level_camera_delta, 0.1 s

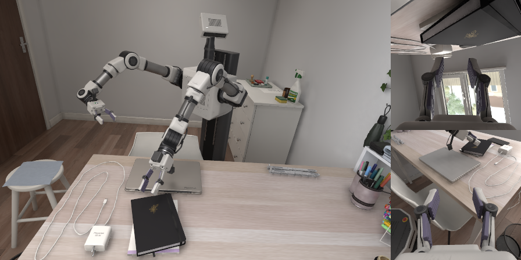R -393 458 984, 72 28 -63, -66 0 -75, 56. L -118 534 595, -28 53 -80, 88 -18 -43, 40. Camera 1353, 4 44 90, 100 -8 0

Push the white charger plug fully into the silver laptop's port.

R500500500 L491501500504486514500
